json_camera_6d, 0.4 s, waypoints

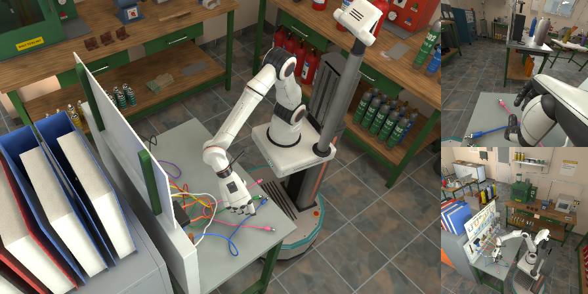R 126 238 1479, 37 48 79, 27 76 -59, 11, tips 25 43 154, 25 90 157, 9 61 105, -14 57 94, -30 56 84. Base. Camera 1409, 1 -64 -77
{"arm": {"position": [0.126, 0.238, 1.479], "rotation": [0.888, -0.433, -0.153, 0.269, 0.761, -0.590], "gripper": 0.011, "thumb": [0.025, 0.043, 0.154], "index": [0.025, 0.090, 0.157], "middle": [0.009, 0.061, 0.105], "ring": [-0.014, 0.057, 0.094], "little": [-0.030, 0.056, 0.084]}, "base": [0.000, 0.000, 0.000]}

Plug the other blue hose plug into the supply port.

{"arm": {"position": [0.147, 0.233, 1.509], "rotation": [0.648, -0.762, 0.016, 0.688, 0.576, -0.441], "gripper": 0.011, "thumb": [0.025, 0.043, 0.154], "index": [0.025, 0.090, 0.157], "middle": [0.009, 0.062, 0.105], "ring": [-0.014, 0.057, 0.093], "little": [-0.029, 0.056, 0.084]}, "base": [0.000, 0.000, 0.000]}
